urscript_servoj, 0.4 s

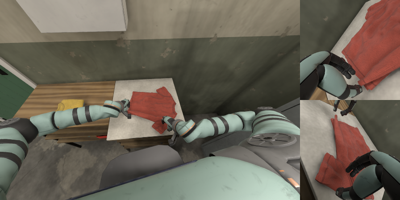R joints 26 62 -74 142 23 -88 104, 274 -169 53, 3 1 -100, 97 25 3, 35, tips 13 15 104, 18 63 105, 3 63 105. L joints 58 39 -80 107 42 -72 92, 443 39 53, 4 -2 -100, -92 40 -5, 23, tips 12 -21 104, 17 -57 105, 4 -57 105. Torso joints 323. Base. Head -14 52. Camera 91 -19 622, 56 -15 -82, -24 -97 1
servoj([0.4521, 1.0877, -1.2954, 2.4855, 0.4053, -1.5284, 1.8201]) # right
rq_move(143) # right
set_thumb([0.013, 0.015, 0.104]) # right
set_index([0.018, 0.063, 0.105]) # right
set_middle([0.003, 0.063, 0.105]) # right
servoj([1.0077, 0.6783, -1.3974, 1.8670, 0.7269, -1.2494, 1.6054]) # left
rq_move(181) # left
set_thumb([0.012, -0.021, 0.104]) # left
set_index([0.017, -0.057, 0.105]) # left
set_middle([0.004, -0.057, 0.105]) # left
set_torso([0.323])
set_base([0.000, 0.000, 0.0000])
set_head([-0.2428, 0.9077])

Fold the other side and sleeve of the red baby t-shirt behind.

servoj([0.3493, 0.8549, -1.1752, 2.4523, 0.5359, -1.9553, 2.0518]) # right
servoj([0.9920, 0.6768, -1.3964, 1.9030, 0.7169, -1.2889, 1.6333]) # left
set_index([0.017, -0.058, 0.105]) # left
set_middle([0.004, -0.058, 0.105]) # left
set_head([-0.2428, 0.9066])
